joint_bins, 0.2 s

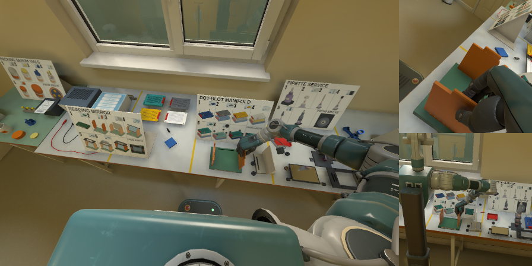R joints 59 58 -99 84 -55 55 90, 396 -218 118, -19 3 -98, -9 99 4, 1, tips 15 38 125, 21 55 125, 4 52 125, -12 50 122, -27 51 109. Torso joints 881. Base. Head 4 60. Camera 119 -1 805, 50 4 -87, 7 -100 0

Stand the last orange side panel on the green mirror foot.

127 126 128 124 130 129 126 0 128 128 128 128 128 128 128 128 128 128 128 128 128 128 128 128 128 128 128 128 128
